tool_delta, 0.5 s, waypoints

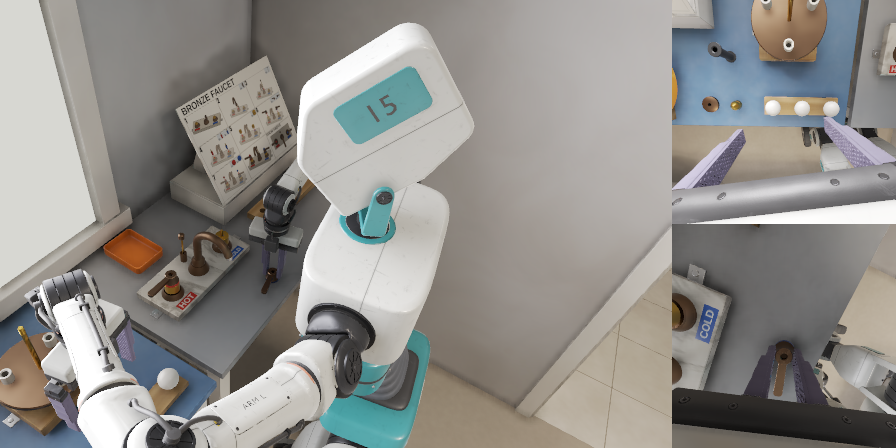R -21 1056 891, 0 100 0, 97 0 -24, 28. L -283 856 426, 0 100 0, 33 0 95, 128. Base. Camera 1087, 10 69 72, 99 -14 0

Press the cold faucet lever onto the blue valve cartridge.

R505479454500500549472 L500500500 B500500500
